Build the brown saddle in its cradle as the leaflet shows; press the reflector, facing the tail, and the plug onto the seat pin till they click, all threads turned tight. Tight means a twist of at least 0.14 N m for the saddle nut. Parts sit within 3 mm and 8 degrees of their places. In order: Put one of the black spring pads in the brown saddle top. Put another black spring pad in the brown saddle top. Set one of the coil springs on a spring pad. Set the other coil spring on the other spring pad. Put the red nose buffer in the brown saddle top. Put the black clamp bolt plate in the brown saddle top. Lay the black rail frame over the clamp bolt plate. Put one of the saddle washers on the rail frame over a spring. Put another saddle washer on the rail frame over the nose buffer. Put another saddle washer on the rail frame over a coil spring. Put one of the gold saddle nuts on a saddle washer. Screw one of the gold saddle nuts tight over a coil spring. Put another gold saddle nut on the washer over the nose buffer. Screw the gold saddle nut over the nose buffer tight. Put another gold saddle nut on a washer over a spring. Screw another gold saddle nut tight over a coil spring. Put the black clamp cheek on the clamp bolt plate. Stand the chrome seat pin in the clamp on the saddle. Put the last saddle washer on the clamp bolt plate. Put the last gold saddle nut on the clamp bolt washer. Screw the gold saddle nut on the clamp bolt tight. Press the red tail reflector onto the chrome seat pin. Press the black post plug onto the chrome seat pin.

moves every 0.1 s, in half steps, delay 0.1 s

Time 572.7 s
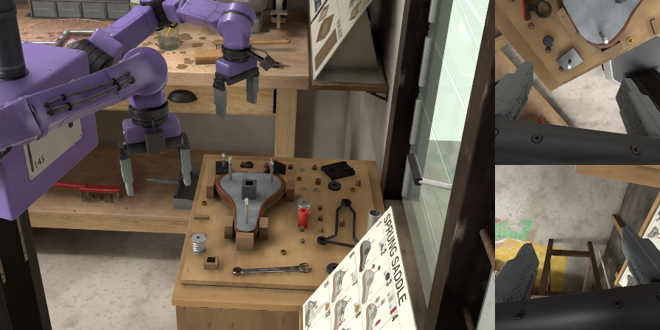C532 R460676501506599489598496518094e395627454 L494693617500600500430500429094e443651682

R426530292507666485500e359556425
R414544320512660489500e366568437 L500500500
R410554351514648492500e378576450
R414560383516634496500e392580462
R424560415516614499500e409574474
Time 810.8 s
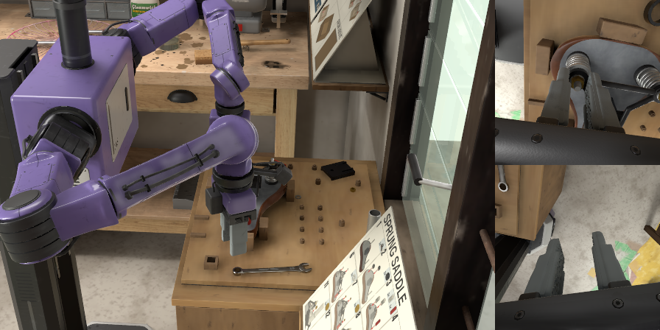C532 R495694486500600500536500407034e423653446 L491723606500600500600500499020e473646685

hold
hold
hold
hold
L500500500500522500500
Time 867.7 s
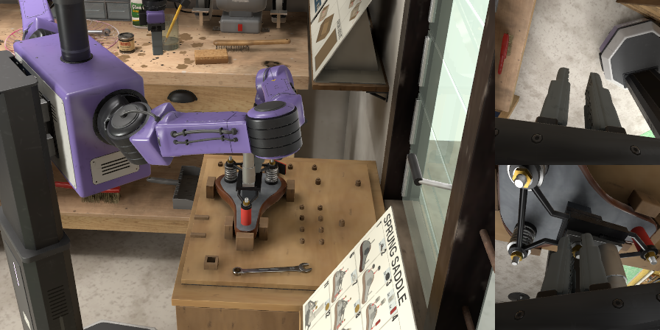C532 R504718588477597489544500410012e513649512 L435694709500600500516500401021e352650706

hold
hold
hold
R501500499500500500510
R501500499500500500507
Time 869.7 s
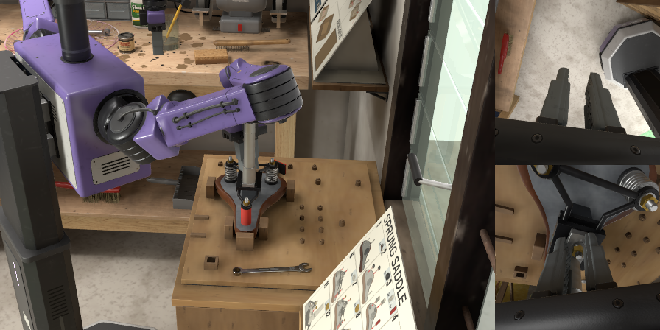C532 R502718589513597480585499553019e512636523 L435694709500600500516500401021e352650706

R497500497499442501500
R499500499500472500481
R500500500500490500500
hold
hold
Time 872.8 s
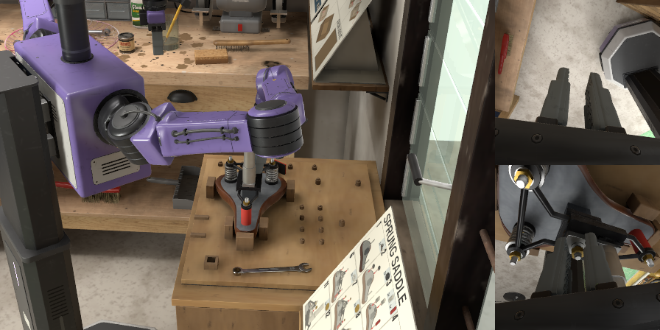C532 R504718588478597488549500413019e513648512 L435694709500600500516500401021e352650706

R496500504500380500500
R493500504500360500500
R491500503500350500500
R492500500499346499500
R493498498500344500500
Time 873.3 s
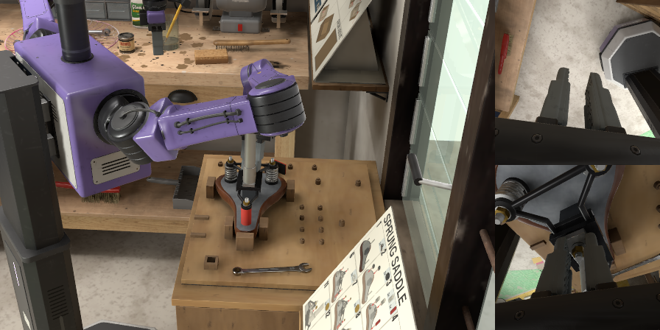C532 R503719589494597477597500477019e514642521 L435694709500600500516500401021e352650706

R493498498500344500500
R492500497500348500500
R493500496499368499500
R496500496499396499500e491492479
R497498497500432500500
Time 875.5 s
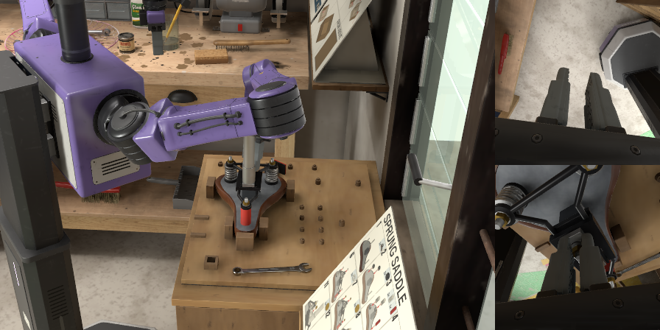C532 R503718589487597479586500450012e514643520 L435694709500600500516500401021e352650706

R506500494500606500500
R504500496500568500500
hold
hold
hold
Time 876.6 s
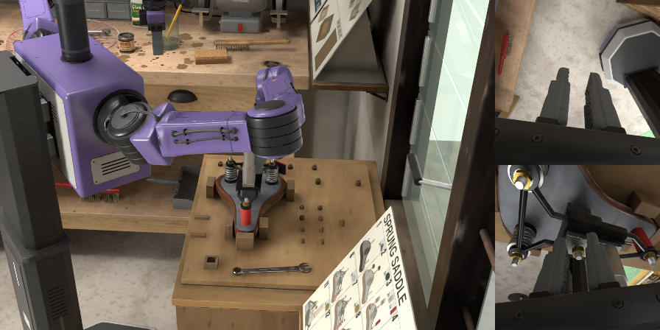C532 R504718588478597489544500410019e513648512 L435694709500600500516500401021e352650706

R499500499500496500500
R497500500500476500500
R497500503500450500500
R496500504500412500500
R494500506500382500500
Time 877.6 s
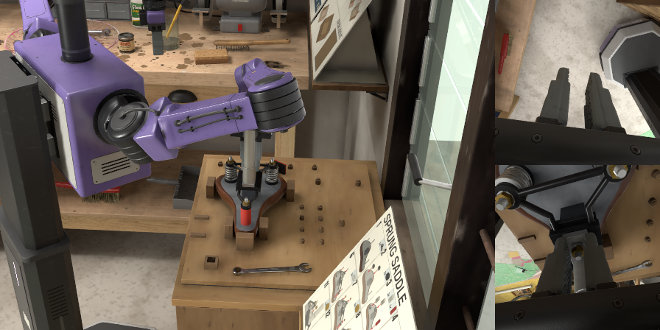C532 R503719589500597476600500497019e514641523 L435694709500600500516500401021e352650706

R492498497500348500500
R494500497500368500500
R494500497500394500500
R497500497500432500500
R499500499499464501481
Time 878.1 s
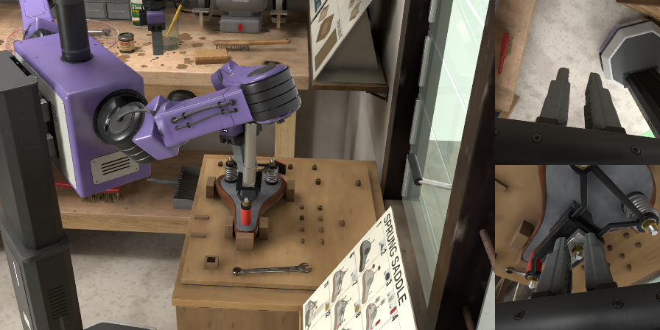C532 R502718589519597485564499577019e511636521 L435694709500600500516500401021e352650706

hold
hold
hold
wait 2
R501500501500524500500
R501500501500552500500
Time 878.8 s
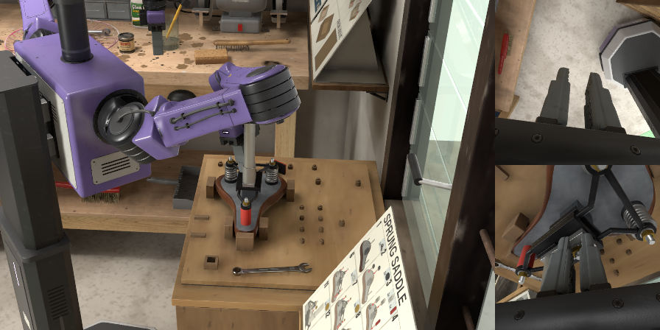C532 R501719588520597486556500583012e511635520 L435694709500600500516500401021e352650706

R503500503500590500500
R506500503500620500500
R507500504500640497500
R508500503500650497500
R508500500500654497500
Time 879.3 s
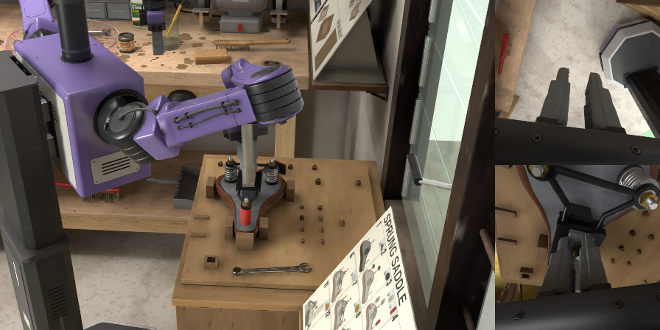C532 R502719589507597477595500530012e513637524 L435694709500600500516500401021e352650706

R510500499500654500500
R509500497500654500500
R507500496500650500500e499546443
R507500496499632499500e496542446
R506500494499606499500e494538453
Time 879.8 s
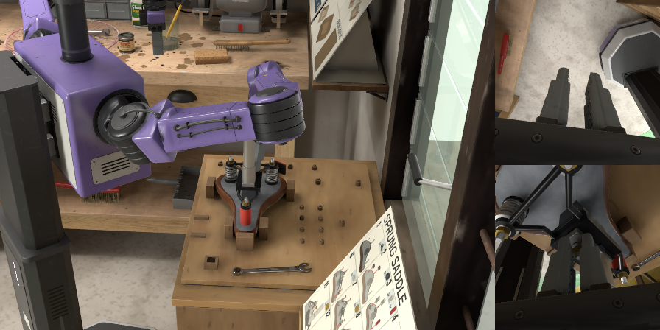C532 R504719589483597482575501433012e514645518 L435694709500600500516500401021e352650706

R504500496499568499500e494520467
hold
hold
hold
R503500500500500500500
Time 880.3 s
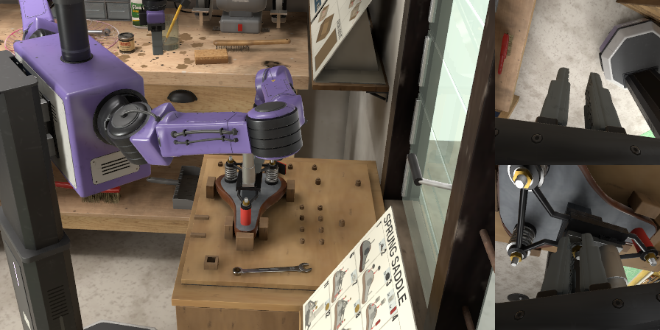C532 R504719588478597489544500410012e513649512 L435694709500600500516500401021e352650706

hold
hold
hold
hold
R503500500500498500510
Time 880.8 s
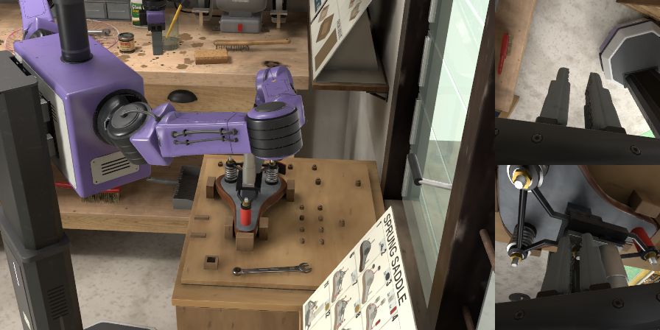C532 R504719588478597489543500410012e513649512 L435694709500600500516500401021e352650706

R503500500500498500507
hold
hold
R497498500500488500500
R497500500501468499500
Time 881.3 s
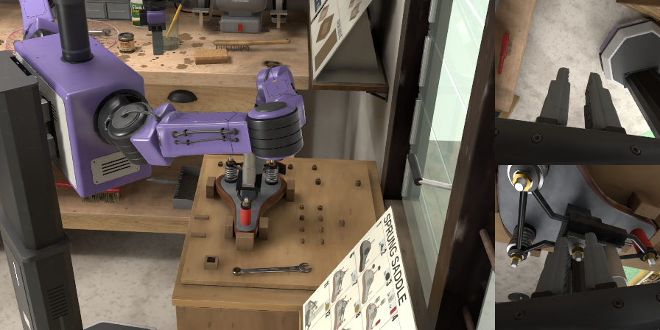C532 R504719588478597489544500410019e513649512 L435694709500600500516500401021e352650706

R497500503501436499500
R496500504500400500500
R494500506499370499500
R493500504499354499500
R493498501500348500500
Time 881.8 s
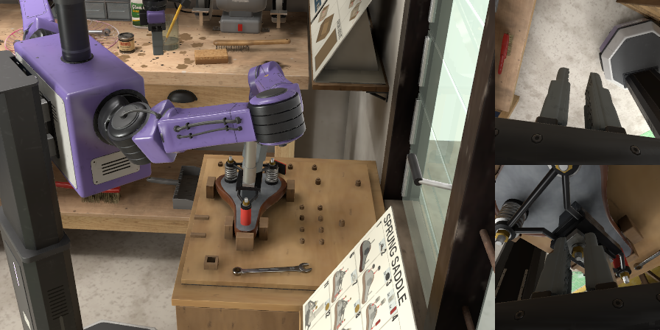C532 R504719589487597480584500446019e514645518 L435694709500600500516500401021e352650706

R493500498500346500500
R493500498500344500500
R492500497500344500500
R493500498499356499500e489480488
R494498497499378499500
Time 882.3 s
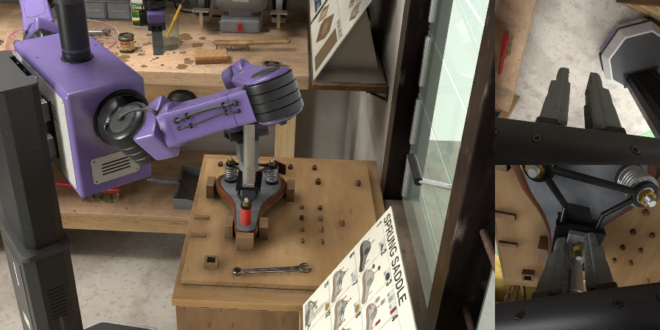C532 R502719589511597479589500546019e513637523 L435694709500600500516500401021e352650706

R496498496499410499500
R497498497500446500500
R499500499499474501481
hold
hold
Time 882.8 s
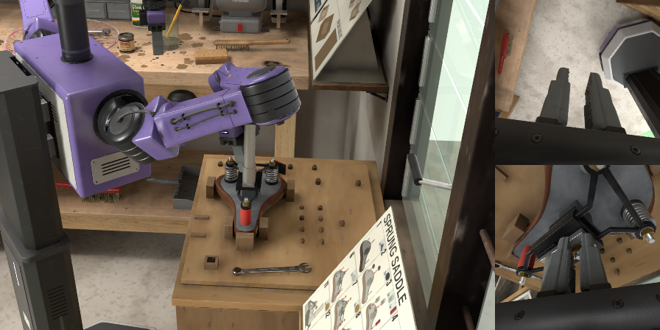C532 R501719588520597486556500583012e511636520 L435694709500600500516500401021e352650706

R500500500500500500500
hold
hold
R501500501500524500500
R501500501500550500500
R506500503500588500500
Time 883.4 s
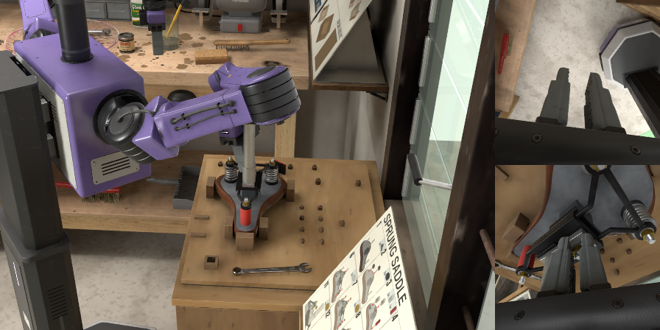C532 R501719588520597486558500582012e511636520 L435694709500600500516500401021e352650706

R506500503500620500500
R508502503500640500500
R508502503501650499500
R508502500501652499500
R510502499501654499500
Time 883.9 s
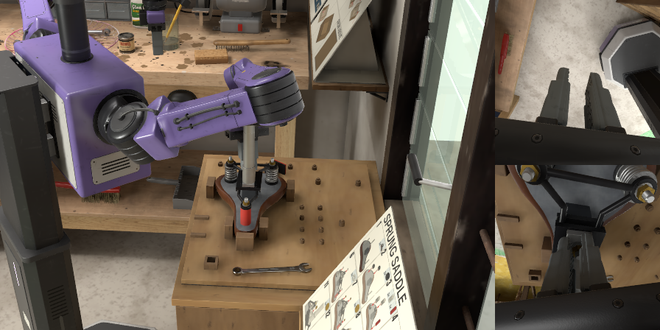C532 R502719589504597476598501520012e513639524 L435694709500600500516500401021e352650706

R509502497500654500500
R509502497499652499500
R507502496499632499500
R507500496499606499500
R506500497500568500500
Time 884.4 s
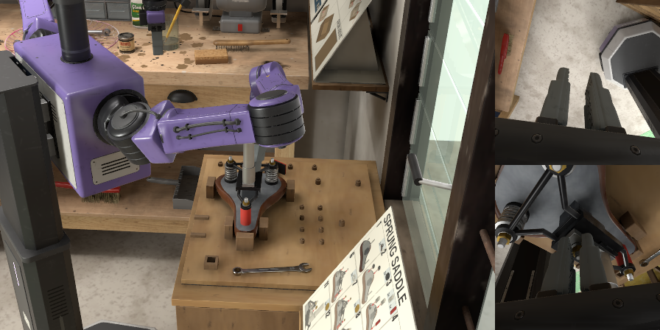C532 R504719589482597483568500427012e514646516 L435694709500600500516500401021e352650706

hold
hold
R503500500
hold
hold
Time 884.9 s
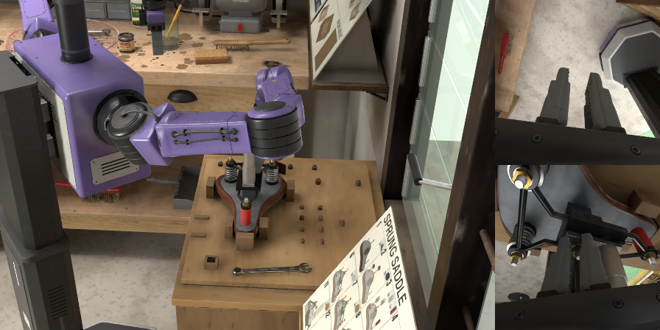C532 R504719588477597489544500410012e513649512 L435694709500600500516500401021e352650706

R503500500501498499510
R503500500500498500507
hold
hold
R499500499500496500500
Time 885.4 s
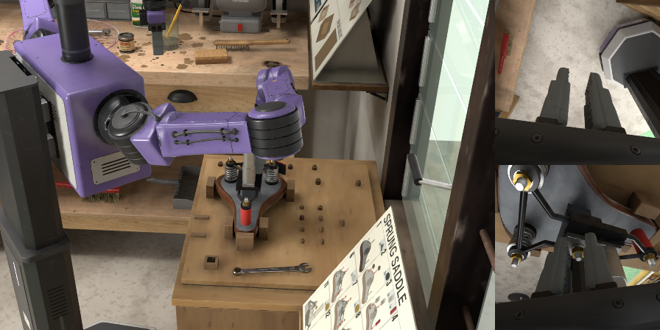C532 R504719588478597489544500410019e513649512 L435694709500600500516500401021e352650706

R499500501501476499500
R499500501501450499500
R496500504500412500500
R494500506499380499500
R493500504499360499500
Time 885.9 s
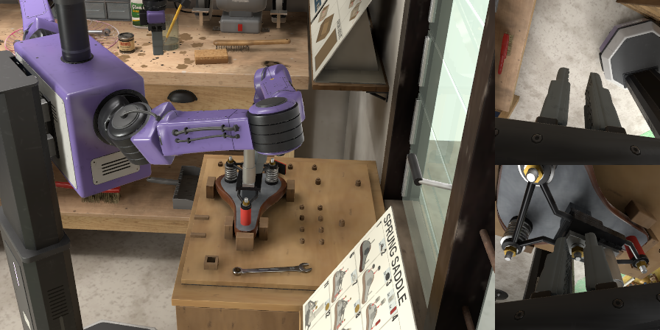C532 R504719588481597485562500421019e514647515 L435694709500600500516500401021e352650706

R493500504500350500500e500464547
R492500500500346500500e495464532
R493500498500346500500
R492500497500344500500
R492500497500348500500
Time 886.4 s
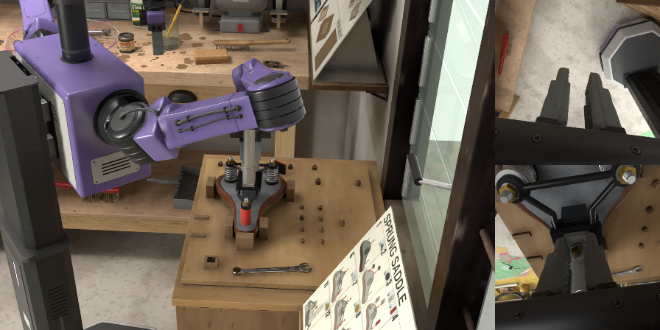C532 R503719589502597476600500508019e514640523 L435694709500600500516500401021e352650706

R494498497500368500500
R496498496499394499500
R497498497499432499500
R499500499500464500481
hold
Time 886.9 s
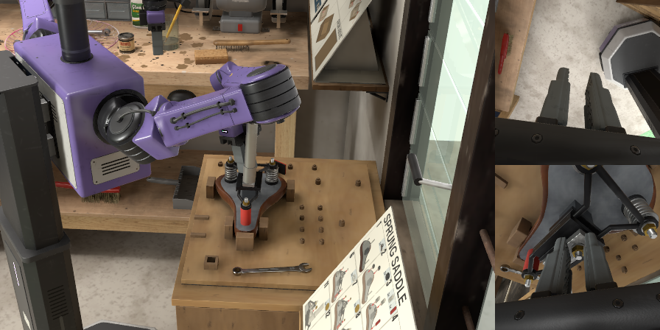C532 R501719588520597485560500580019e511635521 L435694709500600500516500401021e352650706

hold
hold
hold
hold
R501500501500524500500
R501500501500550500500
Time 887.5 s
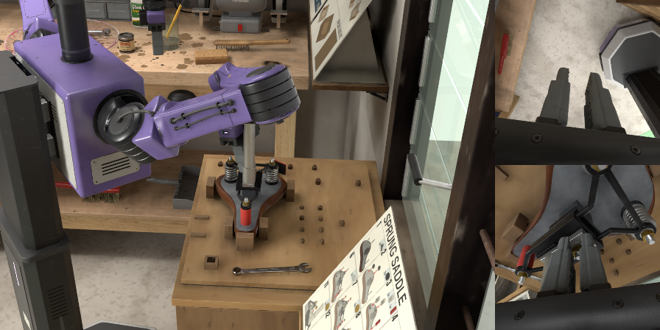C532 R501719588520597487556500583012e511635520 L435694709500600500516500401021e352650706

R503500503500590500500
R506500503500620500500e515524522
R507500504500640500500
R508500503500650500500
R508500500501654499500
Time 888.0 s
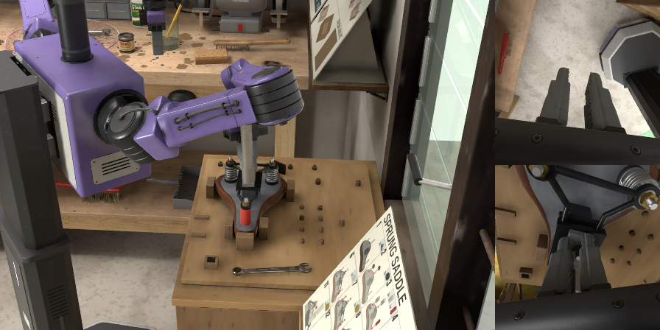C532 R502719589507597476595500530012e513638524 L435694709500600500516500401021e352650706

R508500500501654499500
R509500497500654500500
R507500496500650500500
R507500496500632500500
R506500494499606499500
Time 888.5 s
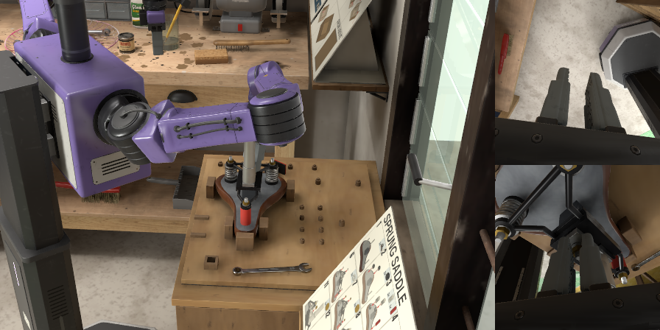C532 R504719589483597482575500433012e514645518 L435694709500600500516500401021e352650706

R504500496499568499500
hold
hold
hold
hold
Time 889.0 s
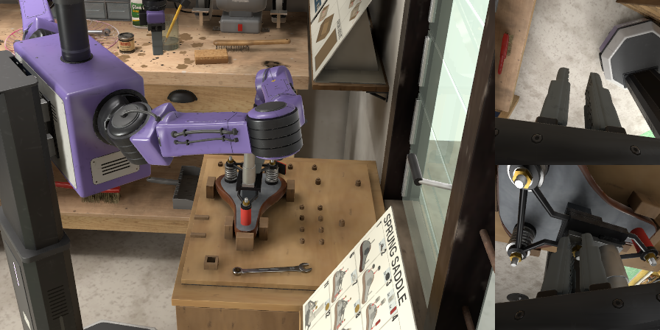C532 R504719588478597489544500410012e513649512 L435694709500600500516500401021e352650706

hold
hold
hold
R503500500500498500510
R503500500500498500507
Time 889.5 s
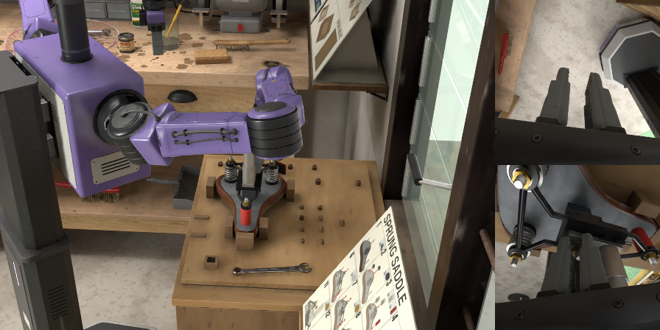C532 R504719588478597489543500410012e513649512 L435694709500600500516500401021e352650706

hold
hold
R499500501501490499500
R499500501501468499500
R497500503500436500500
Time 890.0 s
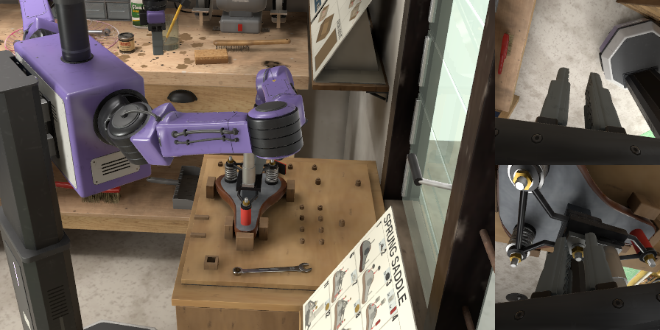C532 R504719588478597489546500411019e513649512 L435694709500600500516500401021e352650706

R496500504500398500500
R494500506500370500500
R493500504500354500500
R491500503500348500500
R492500500500346500500e495466530
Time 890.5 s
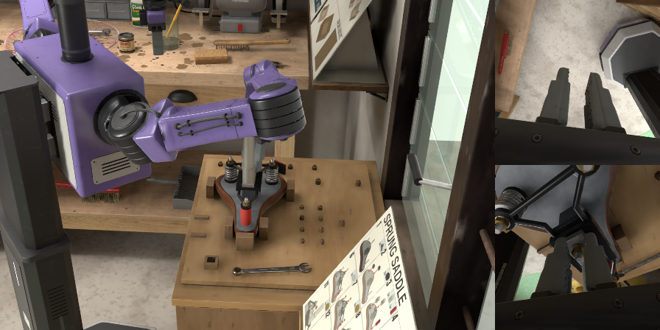C532 R503719589492597477594500465019e514644520 L435694709500600500516500401021e352650706

R492500497500346500500
R493498496499344499500
R493500496499356499500
R494498497499376499500
R494500497500410500500
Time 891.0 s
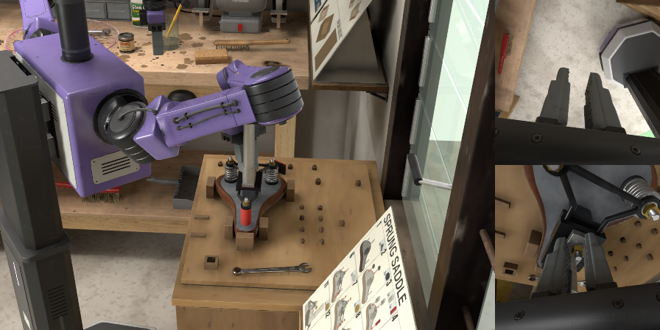C532 R502719589515597481579500562019e513637523 L435694709500600500516500401021e352650706

R497500497500446500500
R499500499500474500481
hold
hold
hold
